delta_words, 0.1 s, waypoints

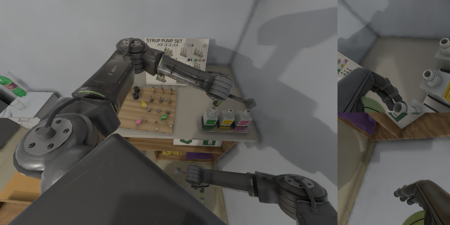R 194 736 52, 23 75 -62, 59 40 70, 96, tips 15 -12 123, 21 106 124, 4 106 125, -13 107 122, -28 104 102. L 219 447 374, -1 100 6, -53 5 -85, 11, tips 15 -34 124, 23 -62 126, 7 -58 125, -10 -43 56, -22 -41 51. Base. Head 37 53. Camera 1422, 0 80 60, 100 0 0

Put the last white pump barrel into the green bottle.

R near 1 tipaway 0t500500500i500500500r500500500 L down 7 away 1 close 11t502487496i499510497m500501500r500501500l500500500 B500500500 E498500
